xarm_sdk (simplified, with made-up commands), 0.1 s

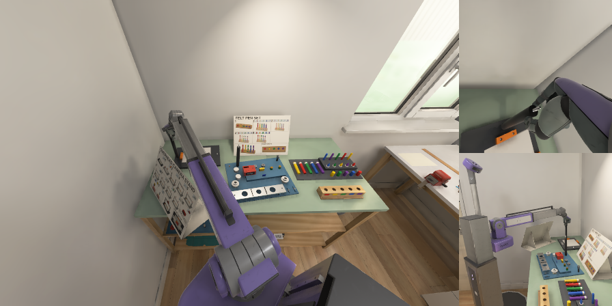R 852 -254 1021, 0 1 -100, 100 1 0, 7, tips 17 29 122, 15 67 123, 7 34 82, -8 30 75, -17 31 65. Base. Head -49 44. Camera 11 108 1667, 48 -54 -69, -75 -66 0
arm.set_servo_cartesian([852.4, -253.6, 1020.9, 179.8, -0.3, 90.4])
arm.set_gripper_position(62)
arm.move_thumb(16.7, 28.6, 121.8)
arm.move_index(15.4, 66.6, 122.7)
arm.move_middle(6.9, 34.2, 81.6)
arm.move_ring(-7.9, 29.7, 75.2)
arm.move_little(-17.5, 30.8, 64.6)
base.move(0.0, 0.0, 0.0)
head.move(-48.5, 43.5)

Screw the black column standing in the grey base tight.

arm.set_servo_cartesian([852.5, -253.5, 1021.0, 179.9, -0.2, 90.2])
arm.set_gripper_position(84)
arm.move_thumb(9.0, 27.6, 121.8)
arm.move_index(22.4, 67.5, 122.7)
arm.move_middle(6.9, 34.2, 81.2)
arm.move_ring(-7.9, 29.7, 75.4)
arm.move_little(-17.4, 30.9, 64.3)
base.move(0.2, 0.2, 0.0)
